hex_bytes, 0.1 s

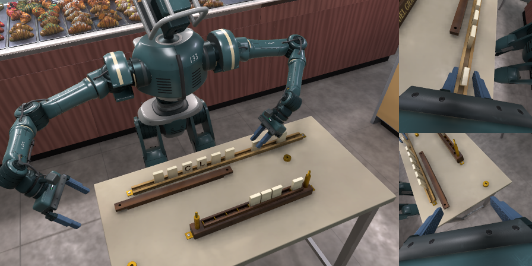R -375 798 565, 65 76 3, 4 0 -100, 110. L 199 926 952, -61 75 -25, -38 0 92, 34. Base. Camera 1834, -2 67 74, 100 3 0

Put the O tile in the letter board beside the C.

8008008008008008000007F98037F8800800800FFD800800800
